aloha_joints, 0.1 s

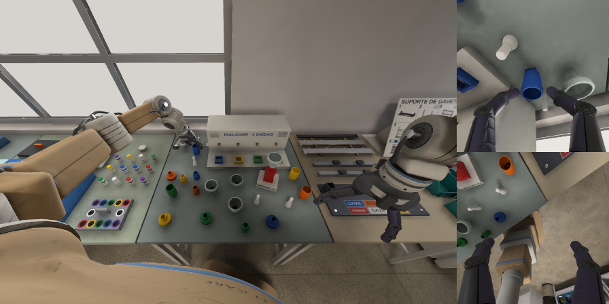R joints 136 17 -137 116 -44 32 -73, 337 -197 236, -10 3 -100, -27 -96 0, 126, tips 0 -74 146, 0 74 147. L joints 67 35 -62 43 -62 -20 -11, 576 405 65, 37 -4 -93, 9 100 0, 45, tips 0 31 146, 0 -31 146. Torso joints 565. Base. Head 21 45. Camera 95 30 616, 65 25 -72, 36 -93 0
[1.175, 0.614, -1.080, 0.757, -1.079, -0.353, -0.201, 0.36, 0.000, 0.031, 0.146, 0.000, -0.031, 0.146, 2.371, 0.305, -2.387, 2.019, -0.764, 0.561, -1.271, 1.00, 0.000, -0.074, 0.146, 0.000, 0.074, 0.147, 0.565, 0.000, 0.000, 0.000, 0.365, 0.794]

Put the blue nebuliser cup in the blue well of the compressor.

[1.168, 0.607, -1.085, 0.740, -1.062, -0.346, -0.213, 0.27, 0.000, 0.024, 0.145, 0.000, -0.020, 0.144, 2.371, 0.305, -2.386, 2.019, -0.764, 0.561, -1.271, 1.00, 0.000, -0.074, 0.146, 0.000, 0.074, 0.147, 0.565, 0.000, 0.000, 0.000, 0.365, 0.794]
